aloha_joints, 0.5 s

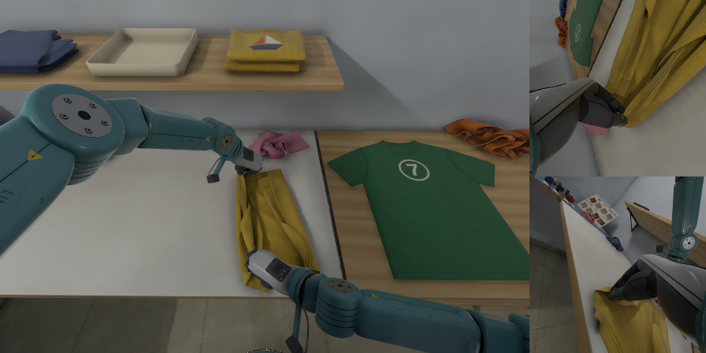R joints 26 34 -78 116 -17 -36 52, 330 27 32, 28 32 -91, 58 69 42, 0, tips 14 42 126, 17 54 126, 3 49 127. L joints 92 2 -139 51 -53 21 126, 619 65 48, 35 30 -89, -18 95 25, 0, tips 15 -41 125, 21 -54 126, 4 -50 126. Torso joints 352. Base. Head 0 50. Camera 131 0 604, 65 0 -76, 0 -100 0
[1.610, 0.036, -2.422, 0.896, -0.934, 0.366, 2.205, 0.00, 0.015, -0.041, 0.125, 0.021, -0.054, 0.126, 0.004, -0.050, 0.126, 0.462, 0.593, -1.368, 2.025, -0.293, -0.633, 0.902, 0.00, 0.014, 0.042, 0.126, 0.017, 0.054, 0.126, 0.003, 0.049, 0.127, 0.352, 0.000, 0.000, 0.000, -0.001, 0.867]

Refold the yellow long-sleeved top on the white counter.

[1.580, -0.034, -2.448, 0.832, -1.057, 0.391, 2.326, 0.00, 0.017, -0.064, 0.116, 0.020, -0.041, 0.120, 0.005, -0.042, 0.122, 0.461, 0.593, -1.368, 2.024, -0.294, -0.631, 0.903, 0.00, 0.018, 0.068, 0.115, 0.019, 0.037, 0.119, 0.005, 0.040, 0.121, 0.352, 0.000, 0.000, 0.000, -0.001, 0.864]
